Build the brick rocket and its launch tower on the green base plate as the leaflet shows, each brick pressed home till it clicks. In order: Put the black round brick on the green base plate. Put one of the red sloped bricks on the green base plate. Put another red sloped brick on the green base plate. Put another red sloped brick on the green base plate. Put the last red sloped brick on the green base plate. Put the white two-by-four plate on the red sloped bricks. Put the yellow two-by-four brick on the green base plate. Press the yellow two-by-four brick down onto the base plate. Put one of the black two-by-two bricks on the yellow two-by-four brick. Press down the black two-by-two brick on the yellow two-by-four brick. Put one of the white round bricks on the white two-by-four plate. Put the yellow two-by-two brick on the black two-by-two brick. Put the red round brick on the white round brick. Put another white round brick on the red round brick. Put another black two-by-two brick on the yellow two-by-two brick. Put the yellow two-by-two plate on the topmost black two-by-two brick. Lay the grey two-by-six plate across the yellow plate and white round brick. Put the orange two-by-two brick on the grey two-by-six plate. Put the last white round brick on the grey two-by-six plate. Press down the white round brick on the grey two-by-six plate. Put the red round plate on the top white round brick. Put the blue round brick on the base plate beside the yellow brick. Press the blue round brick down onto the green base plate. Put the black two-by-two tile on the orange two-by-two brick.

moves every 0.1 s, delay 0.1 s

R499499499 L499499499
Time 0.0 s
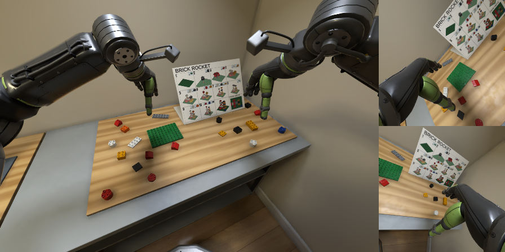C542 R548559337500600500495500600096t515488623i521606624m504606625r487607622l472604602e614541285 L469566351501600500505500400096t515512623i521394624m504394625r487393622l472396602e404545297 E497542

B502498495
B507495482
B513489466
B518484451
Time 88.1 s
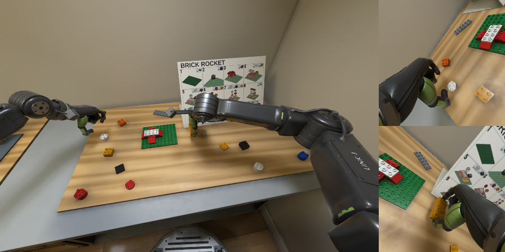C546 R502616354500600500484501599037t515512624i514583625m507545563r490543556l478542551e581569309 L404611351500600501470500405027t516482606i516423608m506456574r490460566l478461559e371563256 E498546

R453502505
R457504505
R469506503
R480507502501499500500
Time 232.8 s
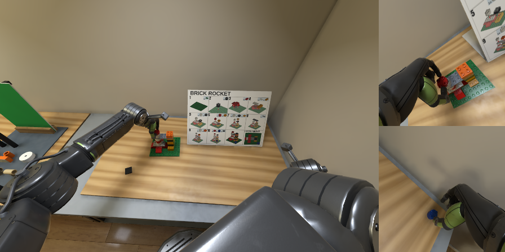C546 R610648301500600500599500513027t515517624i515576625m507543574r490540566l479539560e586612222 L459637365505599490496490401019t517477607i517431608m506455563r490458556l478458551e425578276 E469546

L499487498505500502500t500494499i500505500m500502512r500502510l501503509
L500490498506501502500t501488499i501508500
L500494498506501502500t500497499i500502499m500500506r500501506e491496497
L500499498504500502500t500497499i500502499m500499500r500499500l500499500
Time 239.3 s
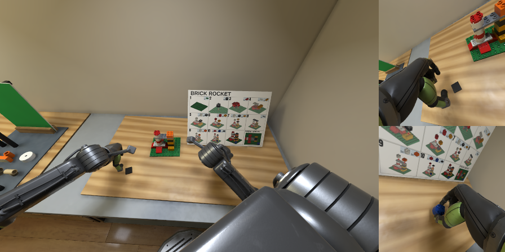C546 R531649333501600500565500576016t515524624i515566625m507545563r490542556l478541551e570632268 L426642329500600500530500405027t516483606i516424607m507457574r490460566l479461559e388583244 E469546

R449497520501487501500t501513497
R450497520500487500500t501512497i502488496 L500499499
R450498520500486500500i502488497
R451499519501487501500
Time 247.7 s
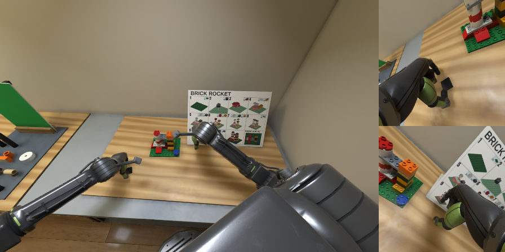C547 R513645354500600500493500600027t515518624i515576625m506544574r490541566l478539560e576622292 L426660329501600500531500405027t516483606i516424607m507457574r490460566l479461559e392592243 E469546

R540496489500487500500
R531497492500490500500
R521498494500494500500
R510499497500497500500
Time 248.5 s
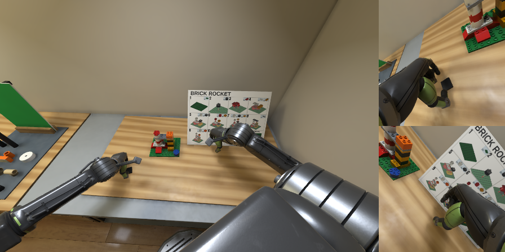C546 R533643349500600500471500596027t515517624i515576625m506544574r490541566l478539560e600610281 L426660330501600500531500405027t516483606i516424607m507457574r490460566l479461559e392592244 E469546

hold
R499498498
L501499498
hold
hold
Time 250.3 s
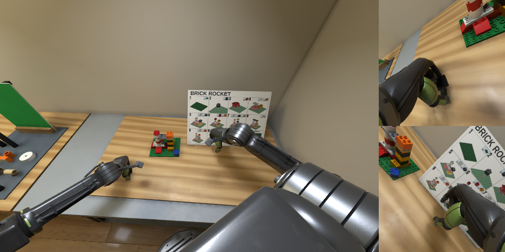C546 R532643349500600500472500596027t515517624i515576625m506544574r490541566l478539560e600609282 L425667330500600501532501405017t517477607i517433608m507457574r490460566l479461559e394595244 E469546

L499502498t501496498i501504498m500500498r500500498l500500499
L499501498t501493497i501506497m500500497r500500497l501500497
L500492498i501507498m500500497
L500481499500501500500t500493498i501509498m500500497r500500497
L502467501500503500500i501509497m500500497r500500497l501499498
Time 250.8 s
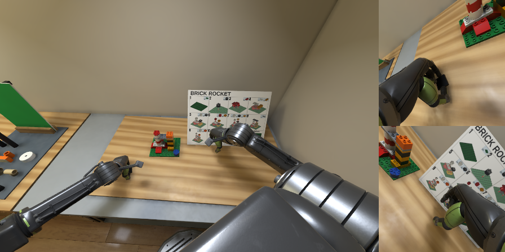C546 R532643349500600500472500596027t515517624i515576625m506544574r490541566l478539560e600609282 L426665329500600500532500405015t517475606i517433608m507456571r490460563l479461557e394594244 E469546

L507459503500505500500m500500497l500500498e492479506
L514456509500506500500m500500497r500500497l500500498e497477514
L521459514500506500500m500500497l500500498e504480520
L529466520500506500500
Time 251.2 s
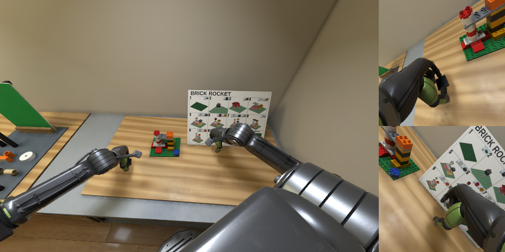C546 R533643349500600500472500596027t515517624i515576625m506544574r490541566l478539560e601609282 L430648333500600500525500403015t517475607i517433608m507456567r490460560l479460554e391586246 E469546

L534472524500506500500m500500497r500499498l500499498
L536479525500506500500
L538482526500506500500
L538483526500506500500m500499499r500499499l500499499e530489530
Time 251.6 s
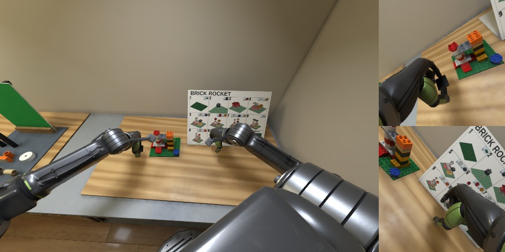C547 R532643349500600500472500596027t515517624i515576625m506544574r490541566l478539560e600609282 L443638342500600500517500401015t517475607i517433608m507456564r490459558l478459552e398581258 E469546

L538483527501506500500
L538484527501506500500
L539485526501506500500i502509496m500499499r499499499
L536490525500506500500
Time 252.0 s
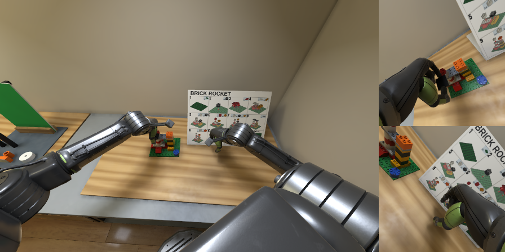C547 R532643349500600500472500596027t515517624i515576625m506544574r490541566l478539560e600609282 L460631354500600500507500400016t517475607i517433608m507455563r490458557l478458551e413577270 E469546

L532496523501505500500
L522505515501503500500
L511511506501502500500
L502508501
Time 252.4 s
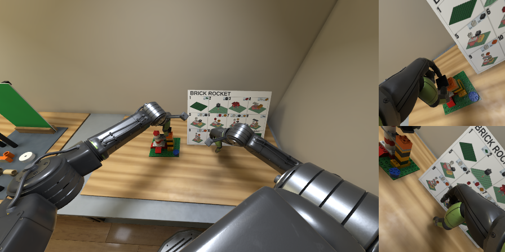C547 R532643349500600500472500596027t515517624i515576625m506544574r490541566l478539560e600609281 L475631364499600499500499400016t517475607i518433608m507455562r490458556l478458551e428576277 E469546

L499502499501501500500
L499499498
hold
L500499498500500499500
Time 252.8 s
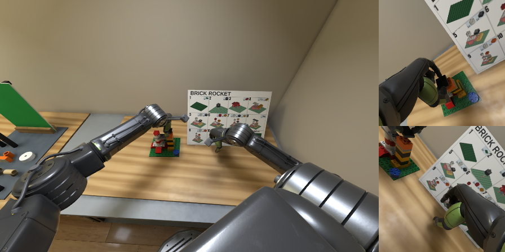C547 R532643349500600500472500596027t515517624i515576625m506544574r490541566l478539560e600609282 L475632365499600500498500400016t517475607i518433608m507455562r490458556l478458551e430577277 E469546

L500502499498499497500e503499501
L500506499497497494500
L500507499497497493500
L499507498497497493500
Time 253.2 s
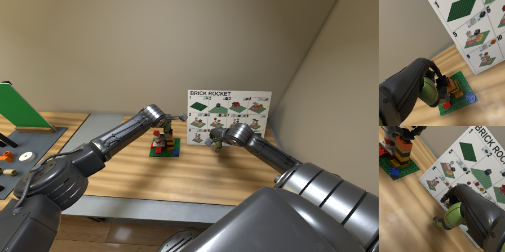C547 R532643349500600500472500596027t515517624i515576625m506544574r490541566l478539560e600609282 L475635365506600497501497400016t517475607i518433608m507455562r490458556l478458551e430578277 E469546

L499503498
L499501498
L500500499
L500501499
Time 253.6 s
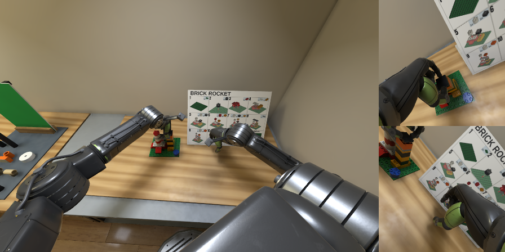C547 R532643349500600500472500596027t515517624i515576625m506544574r490541566l478539560e600609282 L475636364510599495503495400016t517475607i518433608m507455562r490458556l478458551e430580277 E469546

hold
L499501499
hold
L498502499
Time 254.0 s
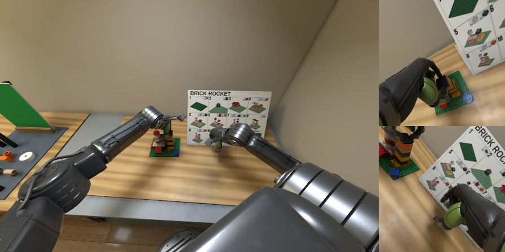C547 R532643349500600500472500596027t515517624i515576625m506544574r490541566l478539560e600609282 L475637365510599495503495400016t517475607i518433608m507455562r490458556l478458551e430580277 E469546

hold
hold
L498501499500501500500
hold
L497502500500501500500
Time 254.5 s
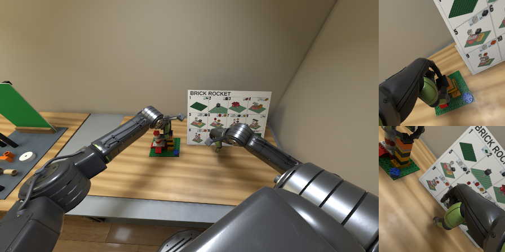C546 R532643349500600500472500596027t515517624i515576625m506544574r490541566l478539560e600609282 L475637365510599495502495400016t517475607i518433608m507455562r490458556l478458551e430580277 E469546

L497501499500501500500
L497501499
hold
L498501498500500500500
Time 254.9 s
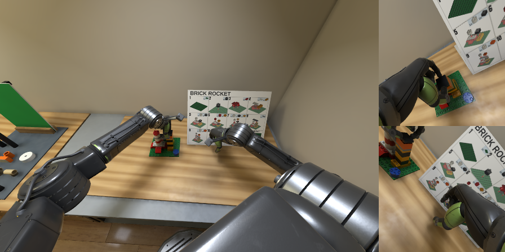C547 R532643349500600500472500596027t515517624i515576625m506544574r490541566l478539560e600609282 L475637365510599495500495400016t518475607i518433608m507455562r490458556l478458551e430580277 E469546

hold
hold
L498501499
hold
L497501498500501500500
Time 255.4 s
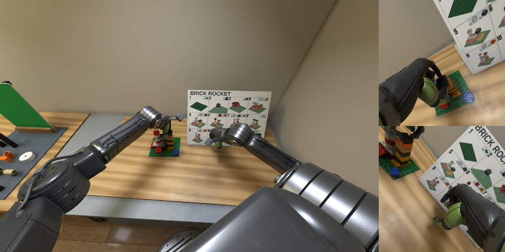C547 R532643349500600500472500596027t515517624i515576625m506544574r490541566l478539560e600609282 L475637365511599495500495400016t518475607i518433608m507455562r490458556l478458551e430580277 E469546

hold
hold
hold
L498502499
L498503499t499495498i501506498
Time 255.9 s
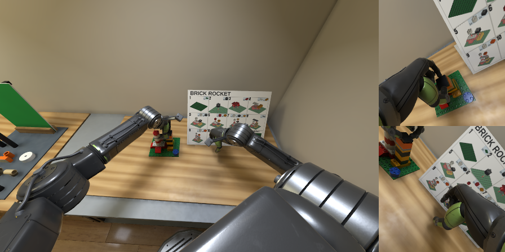C547 R532643349500600500472500596027t515517624i515576625m506544574r490541566l478539560e600609282 L474637365511599495499495400016t518475607i518433608m507455562r490458556l478458551e430580277 E469546

L498501498t500498499i500502499
L498498498t500501500i500499500
L499497499t500504501i500497500
Lt499506501i499495500
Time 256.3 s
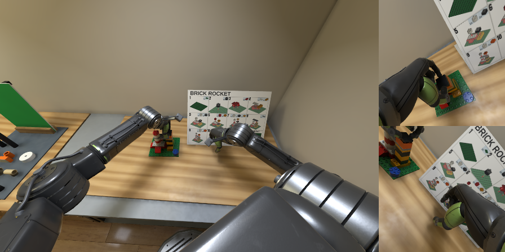C547 R532643349500600500472500596027t515517624i515576625m506544574r490541566l478539560e600609282 L474637365511599495499495400016t518475607i518433608m507455562r490458556l478458551e430580277 E469546

L501494497501500503500t499504500i499494500m500501505r500500503l500501501
L501491496503500505500t500494499i500505500m500502512r500502510l501503508
L501492497504500506500t500488499
L500495498503500506500t500496499i500501499l501501506
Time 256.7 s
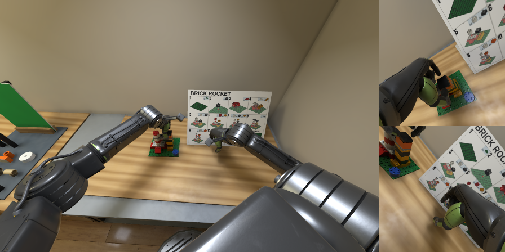C547 R532643349500600500472500596027t515517624i515576625m506544574r490541566l478539560e600609281 L474636365508600496499496400024t517480607i517428608m507456565r490458558l478459552e429579277 E469546

L500498498t500497498i500502498m500499500r501500500l500499501
L500501499t500501500i500505500m500500501r500500501l500500501
L500504499t500499500i500504501
L500505498t500497501i500504501m500500501r500500501
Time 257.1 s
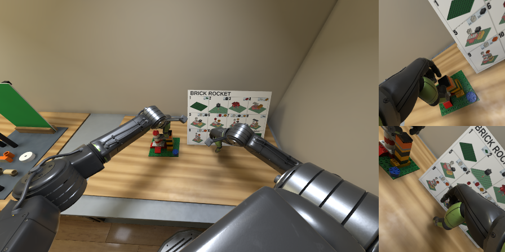C547 R532643349500600500472500596027t515517624i515576625m506544574r490541566l478539560e600609282 L474635365501600499500499400012t517472606i518434607m507456573r490460565l479461559e429579277 E469546

L499506498t500496500
L499507497t500498500i500501500
L498510497t500499499i500503499m500500499r500500499l500499499
L498513497t500496498i501506498m500500497r500500497l501500497
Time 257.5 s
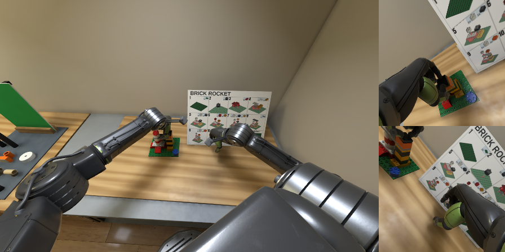C546 R532643349500600500472500596027t515517624i515576625m506544574r490541566l478539560e600609282 L474636365501600500499500400007t517469606i518438607m507456574r490460566l478461560e430580277 E469546

L498514497t501495498i501507498e503503500
L497516496t501495499m500500497r500500497l501499497
Lm500500497r500500497l501499497
L498515494i500503502m500500497r500500497
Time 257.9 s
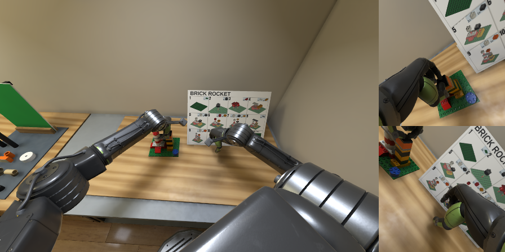C546 R532643349500600500472500596027t515517624i515576625m506544574r490541566l478539560e600609282 L474638366502600501499501400001t518465603i519441604m507456571r490460564l479461557e430580277 E469546

Lt500500502m500500497r500500497l500500498
Li500502503m500500497r500500497l500500498
L498513494t500502503i500501503
R499499500 L499506495t500503504i499500504m500500501r500500501l501500500
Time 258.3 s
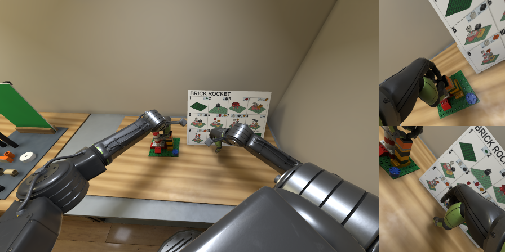C546 R532643349500600500472500596027t515517624i515576625m506544574r490541566l478539560e600609282 L474638366502600502500502400000t518463602i519442603m507456567r490460560l479460554e430580277 E469546

L500499496t500506504i499497504m500500505l500500503
L500495497t500507504i499494504m499500506r499499505l500501503
L500492497t499508502i498491503m500500502
L500484498t498517501i497480501m500500502r500500504l500500502
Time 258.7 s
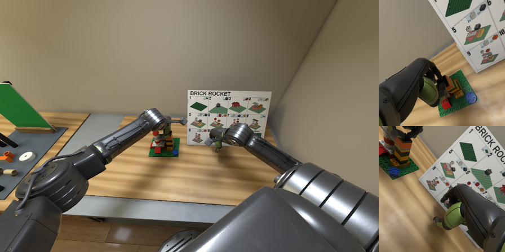C547 R532643349500600500472500596027t515517624i515576625m506544574r490541566l478539560e600609282 L474637365502600500500500400004t518467606i518440607m507457571r490460561l479460555e430579277 E469546

L500475498t497517509i498478512m500500502r500500502l500500502
L500465498t497519512i498484511m500500503r500500502
L499458497t499512510l500500502
L499455490t498507505i500497503e489475502
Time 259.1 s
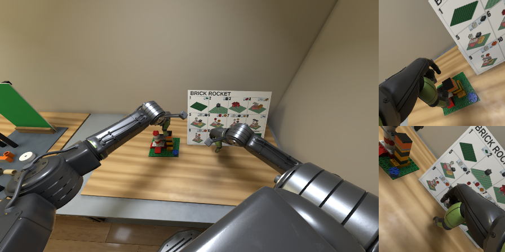C547 R532643349500600500472500596027t515517624i515576625m506544574r490541566l478539560e600609282 L474627364501600500500500400035t515486615i515416618m506457573r490460565l478461558e428575277 E469546

L499460481t500502501i500498501e482469499
L498476468e474476493
L497493457t501500500e470497487
L497508453499500500500e472513484
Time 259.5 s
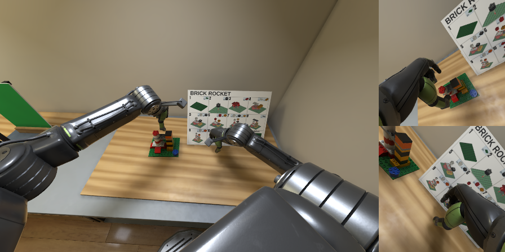C547 R532643349500600500472500596027t515517624i515576625m506544574r490541566l478539560e600609282 L474611357501600500500500400043t514493619i515413620m506457574r490460566l478461559e419563276 E469546

L498517454e479516486
L498521455e480515485
L498522456e482515485
L498520459e485514486
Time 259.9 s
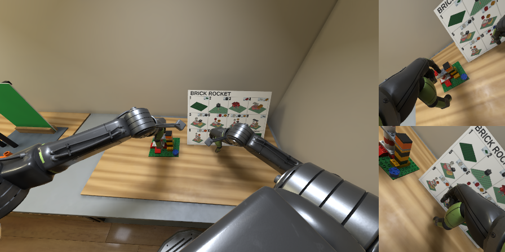C547 R532643349500600500472500596027t515517624i515576625m506544574r490541566l478539560e600609282 L473617337501600500500500400043t515493619i515413620m506457574r490460566l478461559e408569269 E469546

L499517463e488512488
L499512472
L499508481
L499504490
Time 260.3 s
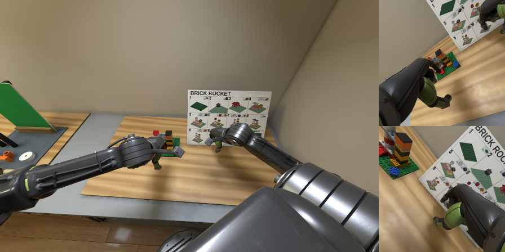C546 R532643349500600500472500596027t515517624i515576625m506544574r490541566l478539560e600609282 L472625322501600500500500400043t515493619i515413620m506457574r490460566l478461559e402575264 E469546

L499501496
hold
hold
hold
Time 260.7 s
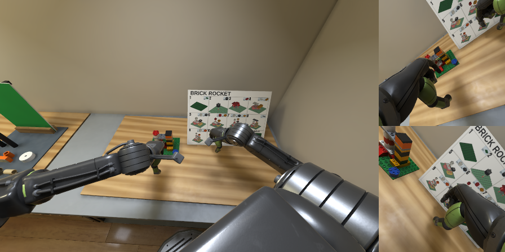C547 R532643349500600500472500596027t515517624i515576625m506544574r490541566l478539560e600609282 L472626320501600500500500400043t515493619i515413620m506457574r490460566l478461559e401576263 E469546

hold
hold
hold
hold
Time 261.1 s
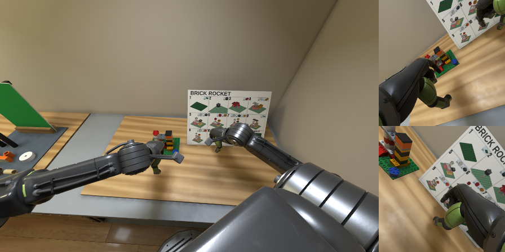C547 R532643349500600500472500596027t515517624i515576625m506544574r490541566l478539560e600609282 L472626320501600499500499400043t515493619i515413620m506457574r490460566l478461559e401575263 E469546

hold
hold
hold
hold
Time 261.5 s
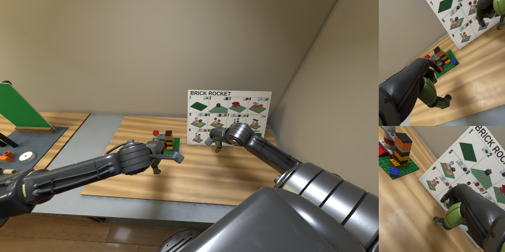C547 R532643349500600500472500596027t515517624i515576625m506544574r490541566l478539560e600609282 L472626320501600499500499400043t515493619i515413620m506457574r490460566l478461559e401575263 E469546

done
